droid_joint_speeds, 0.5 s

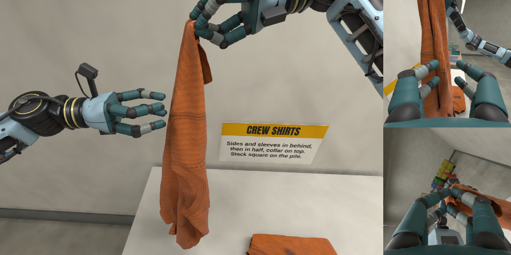R joints 106 25 -56 63 -42 76 -68, 491 12 1660, -8 96 -26, 52 -18 -84, 0, tips 19 0 129, 19 14 130, -19 4 127, -19 -5 127. L joints 74 68 -57 113 -20 42 -152, 457 88 1509, 14 -99 0, -99 -14 0, 31, tips 19 24 131, 19 -23 131, -19 -23 131, -19 23 131. Torso joints 941. Base. Head 3 32. Camera 145 6 1663, 85 4 -53, 5 -100 0

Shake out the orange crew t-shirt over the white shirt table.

[0.00, 0.00, 0.00, 0.00, 0.00, 0.00, 0.00, 1.00, 0.000, 0.000, 0.000, 0.000, 0.000, 0.000, 0.000, 0.000, 0.000, 0.000, 0.000, 0.000, 0.06, -0.15, -0.07, 0.02, -0.14, -0.14, 0.11, 0.71, 0.000, 0.000, 0.000, 0.000, 0.000, 0.000, 0.000, 0.000, 0.000, 0.000, 0.000, 0.000, 0.000, 0.000, 0.000, 0.000, 0.00, 0.00]
